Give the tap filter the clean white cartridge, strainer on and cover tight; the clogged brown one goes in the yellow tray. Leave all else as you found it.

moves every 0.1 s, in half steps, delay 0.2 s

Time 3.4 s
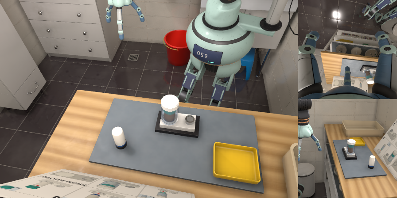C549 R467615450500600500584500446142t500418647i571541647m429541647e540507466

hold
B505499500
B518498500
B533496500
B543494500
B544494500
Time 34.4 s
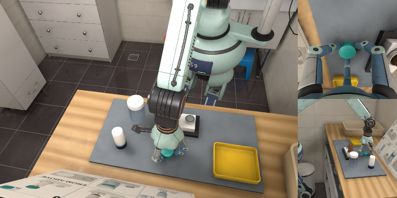C549 R505660332500600500562500578046t500469646i527515646m472515646e528540393

R500452500
R500426500
R500410503
R501402510
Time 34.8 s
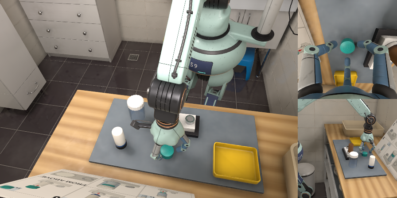C549 R505652332500600500562500578057t500463646i532518646m468518646e529537395

R503406521
R506430553500504500500
R510460583500506500500
R512482595502506499500
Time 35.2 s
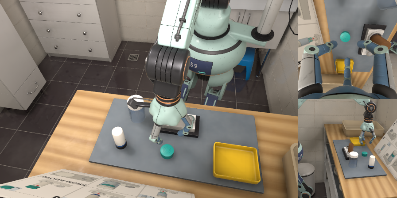C549 R505632336500600499563501578058t500463646i532518646m468518646e532526404

R511494593502506499500
R510502573
R507502552503504500500
R504500526
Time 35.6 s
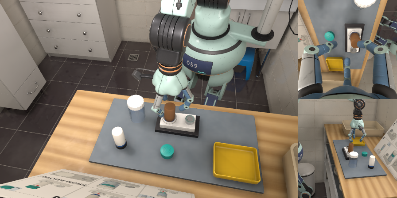C549 R508628356500600499566501575058t500463646i532518646m468519646e536515419

R499500508
hold
hold
R502520499
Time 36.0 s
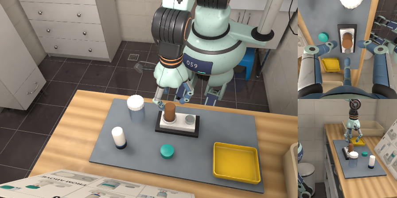C549 R508629361500600500567500574058t500463646i532518646m468519646e537512423

R502540499
R500546500
R500542500
R500530500
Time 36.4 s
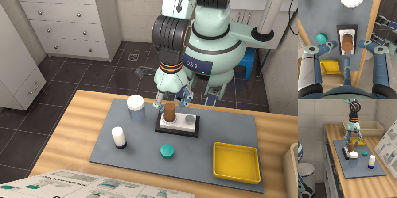C549 R508634361500600500567500574058t500463646i532518646m468519646e536513421

R501520502
R500510500
hold
hold
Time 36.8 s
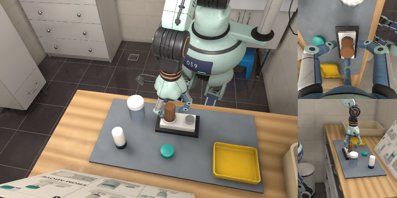C549 R508640361500600500567500574058t500463646i532518646m468519646e534516417

hold
Rt500511500i490494500m510494500
hold
Rt500511500i490494500m510494500
Rt500502500i496498499m503498499
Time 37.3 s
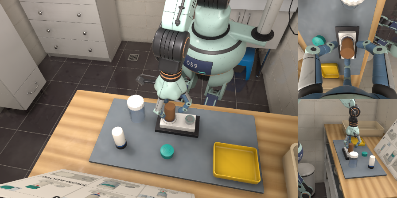C549 R508640361500600500567500574047t500469646i527516646m473516646e534516417

Rt500511496i485492493m515492493
Rt500521490i474485484m526485484
Rt500528485i467481477m533481477
Rt500526486
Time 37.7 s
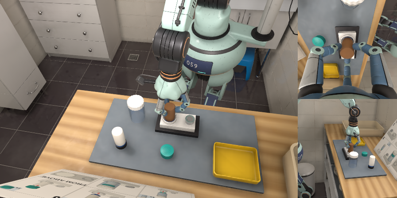C549 R508640361500600500567500574031t500476645i520511645m480512645e534516417

R500486500
R502464499500498500500
R518450487500492500500
R544452465500486500500
R564466446500480500500
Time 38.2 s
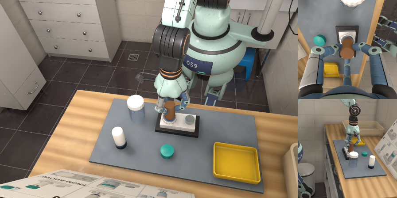C549 R508637361500600500567500574029t500477645i519511645m481511645e535515419

R577486437500476500500
R584500432500474500500
R584504432499476498500
R584508432500478497500
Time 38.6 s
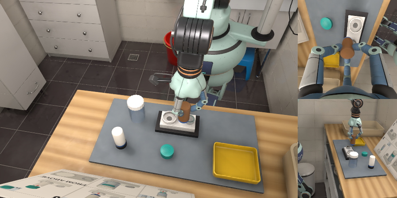C549 R521629350499600500556500583029t500477645i519511645m481511645e541514417

R580514434499478498500
R579522435499478498500
R579526438499480498500
R565524447499484498500
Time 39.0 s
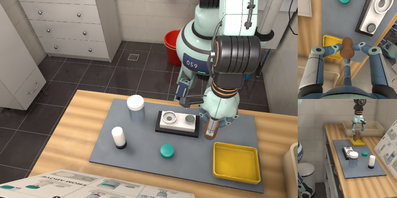C549 R539631335500600500540500592029t500477645i519511645m481511645e547520407

R547518460499488498500
R529512475
R511504491500498500500
hold
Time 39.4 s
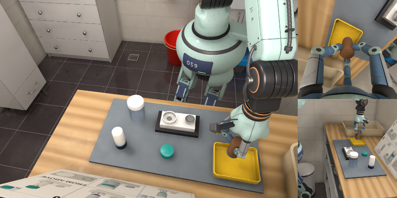C549 R553636324500600501529499596029t500477645i519511645m481511645e553528397

hold
R500500500497500500500
hold
hold
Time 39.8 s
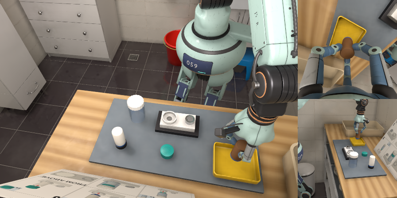C549 R555637322500600501527499596029t500477645i519511645m481511645e553529396

hold
R500516500m532483478
R500530500
R500534500
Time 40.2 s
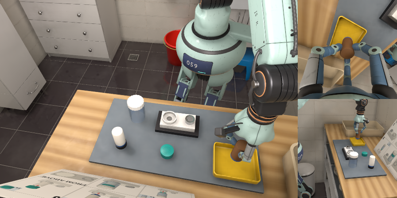C549 R556637322500600500527500596029t500477645i519511645m481511645e553529397

R500528500
R498522501
R500516500
hold
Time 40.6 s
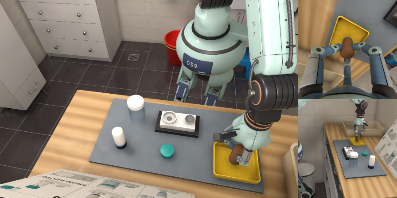C549 R556644322500600500527500596029t500477645i519511645m481511645e553532394

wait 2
Rt500520491i475486485m525486486
R500500500t500507497i491495496m509495496
Rt500499500i501500500m499500500
R500500500t500497500i502501500m498501500
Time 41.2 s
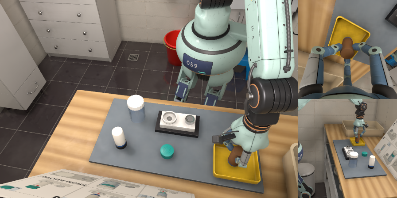C549 R556646322500600500527500596029t500477645i520511645m480511645e553533393

Rt500495500i504502500m496502500
R500496500t500490501i508505501m492505501
R500476500i508505501m492505501
R496452501500502500500
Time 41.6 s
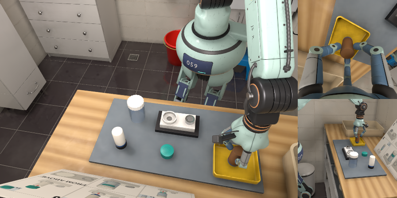C549 R556645322500600500527500596038t500472645i523513645m477513645e553532393

R475436505500506500500
R451434510502512499500
R424456515502518499500
R406486519501522502500
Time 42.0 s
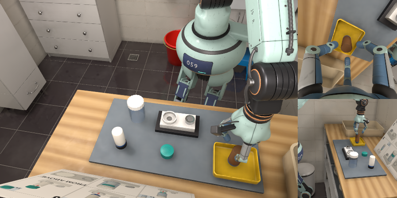C549 R552634323500600499530500595053t500465646i530517646m470517646e552528397

R399500520501522502500
R398504522500522500500
R398506522500524500500
R396504523501524502500
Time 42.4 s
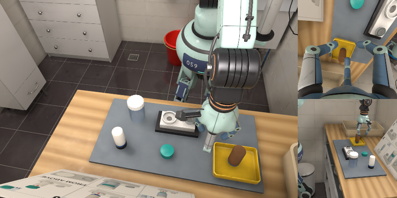C549 R532631327500600500545500589053t500465646i530518646m470518646e544525402

R398504522501522502500
R399506520500522500500
R398506522500522500500
R396504523500522503500
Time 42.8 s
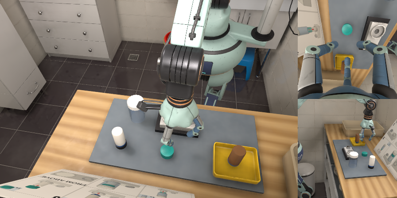C549 R509632332501600500560500580053t500465646i530518646m470518646e535526403

R399504520500522503500
R398504522501522502500
R401504519500520500500
R406504519500520500500
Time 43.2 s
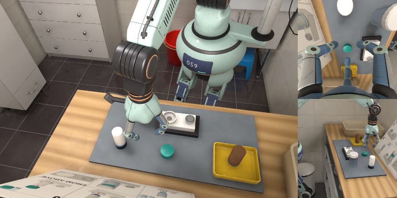C549 R486633337500600500573500569053t500465646i530518646m470518646e525529404

R428504517500516503500
R449502512500510503500
R475500505
R493502501500502500500
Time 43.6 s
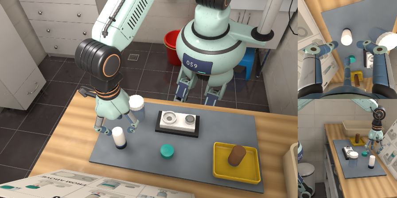C549 R469634341501600500581499559053t500465646i530518646m470518646e516535405

hold
hold
R501518502
R500538503
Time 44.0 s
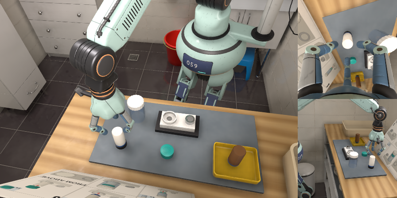C549 R466634341500600500582500557053t500465646i530518646m470518646e514536405

R498546501
R500542500
R500530500
R500520500
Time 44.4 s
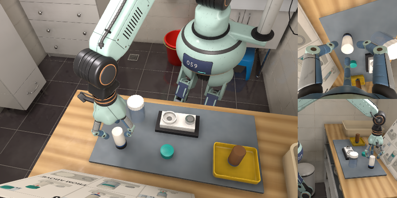C549 R466641342500600500582500557053t500465646i530518646m470518646e513538403

hold
R500502500
hold
hold
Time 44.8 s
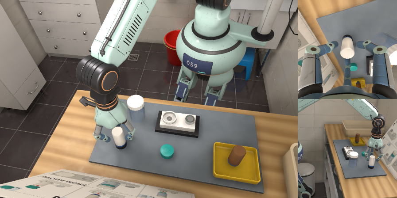C549 R466645342500600500582500557053t500465646i530518646m470518646e512540402

Rt500511500i491494500m509494500
hold
Rt500511500i490494500m510494500
Rt500503499i495497499m505497499
Rt500511495i485492493m515492493
Rt500520490i475486485m526485485
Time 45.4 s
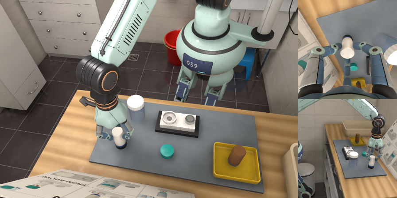C549 R466645342500600500582500557033t500476647i522512647m478512647e512540402

Rt500524487i471483480m530483480
Ri471483481m530483480
R500486500t500524487i471483480m530483479
R500462500i470483480m531482479
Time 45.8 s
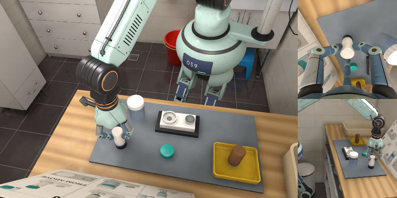C549 R466645342500600500582500557029t500478645i520511645m480511646e512540402

R514442507500496500500t500524487i469483479m531482478
R538430517500494500500t500525486i468482477m532481476
R564442529500492500500i468482478m532481477
R586472540500490500500
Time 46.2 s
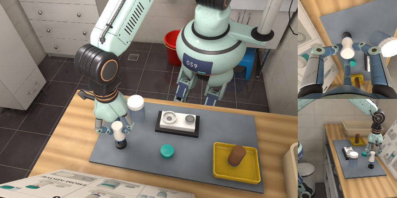C549 R468636343500600500581500559029t500478645i520511645m480511645e514536404

R596492545502488499500
R600498546502486499500
R599500545502484499500
R597502543502484499500
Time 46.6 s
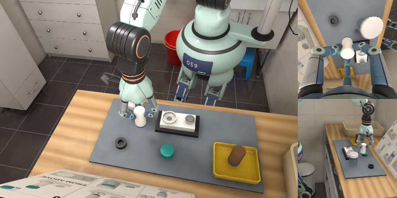C549 R487630351500600499576501565029t500478645i520511645m480511645e525522413

R578508536502488499500
R553518526502490499500
R526518512
R511510504
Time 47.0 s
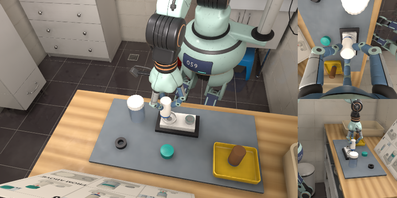C549 R505631359500600500569500572029t500478645i520511645m480511645e535514420

hold
hold
hold
R499502498
R499506498
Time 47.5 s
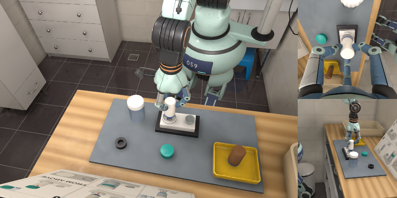C549 R508634361500600500567500574029t500478645i520511645m480511645e536514420

R500510500
R500510500
R500510500
R500510500
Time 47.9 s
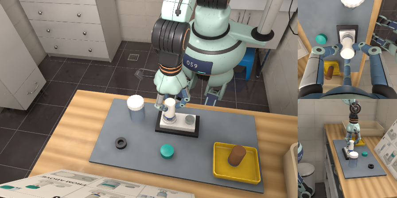C549 R508635361500600500567499574029t500478645i520511645m480511645e535514419

R500512500
R500512500
R500510500
R500510500
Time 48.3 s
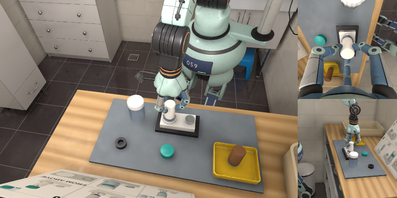C549 R508637361500600500567500574029t500478645i520511645m480511645e535515418

R500510500
R500510500
R500508500
hold
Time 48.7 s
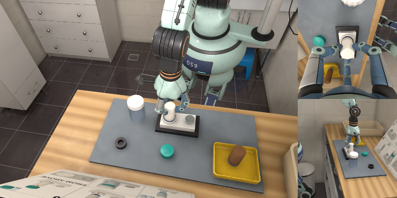C549 R508640361500600500567499574029t500478645i520511645m480511645e534516417

hold
Rt500517492i478488487m523486486
Rt500504499i494497498m506496498
Rt500499500i501501500m499501500
Rt500497500i503501500m497502500
R500500500t500494500i506503500m494503500
R500496500t500484500i513508500m487508500
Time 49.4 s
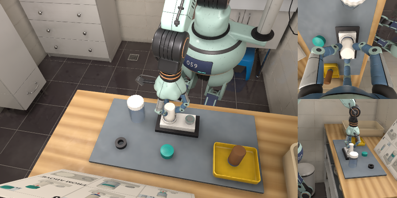C549 R508641361500600500567500574032t500477645i521512646m479512646e534516416

R500480497t500487501i512507501m489506501
R499462490500498500500i507505501m493504501
R496452467500496500500
R492452441500496500500
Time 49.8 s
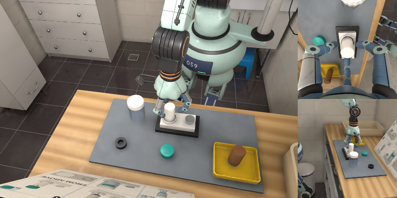C549 R508639360500600500567499574057t500463646i532518646m468518646e534516417

R489472420500494500500
R490496408500494500500
R491524413500494500500
R490546424
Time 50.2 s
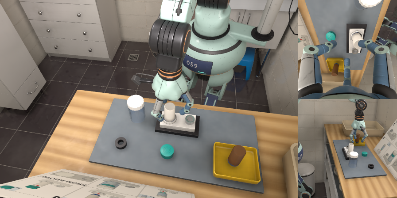C549 R507630351500600500565500576062t500461646i534520647m466519647e535518414

R494566453497498500500
R497576479
R500564494
R500548500
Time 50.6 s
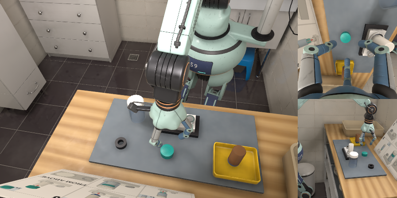C549 R505639333500600501562499578062t500461646i534520647m466519647e531530401

R500524500
hold
hold
R500518500
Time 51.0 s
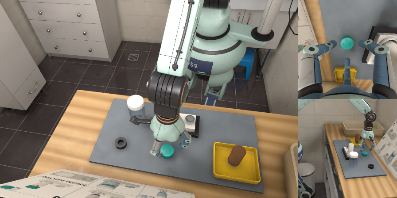C549 R505649332500600500562500578062t500461646i534520647m466519647e530534397

R500536500
R500542500
R500534500
R501526502
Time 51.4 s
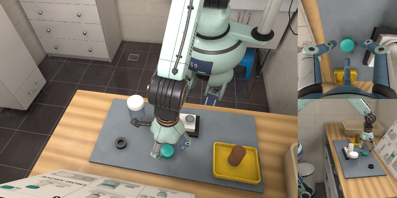C549 R505652332500600500562500578062t500461646i534520647m466519647e529536396

R500518500
R500510500
hold
hold
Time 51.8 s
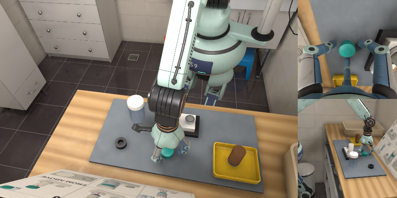C549 R505659332500600500562500578062t500461646i534520647m466519647e528539394

Rt500505500i495497500m506497500
Rt500511500i490494500m511494500
Rt500511500i490494500
Rt500507498i491494497m510495497
Rt500503501i497498500m503498500
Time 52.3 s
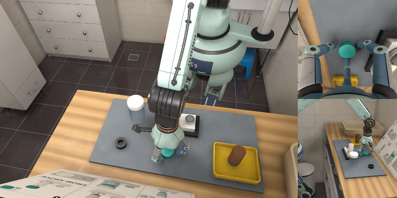C549 R505660332500600500562500578052t500466646i530517647m471517647e528540394

Rt500508498i489494496m511493496
Rt500518493i477488489m523487489
Rt500525487i469483481m531482480
R500496500t500520491i474486486m526485485
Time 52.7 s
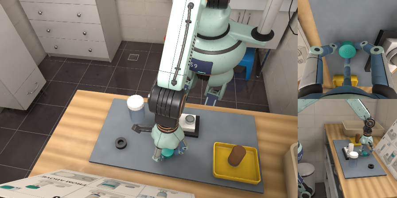C549 R505660332500600500562500578039t500472647i524514646m476513647e528540394

R500476500t500516493i478487489m523487488
R500452500t500515494i479488490m522488489
R500424500t500514494i480489490m521489489
R501404502i480489491m520489490
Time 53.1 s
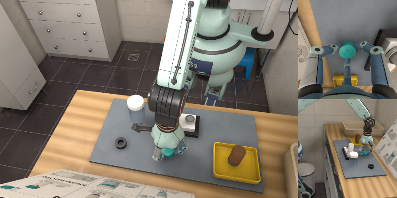C549 R505658332500600500562500578036t500474646i523514646m477513646e529538394

R501396507
R503406521
R505436556502504499500
R509470587502506499500
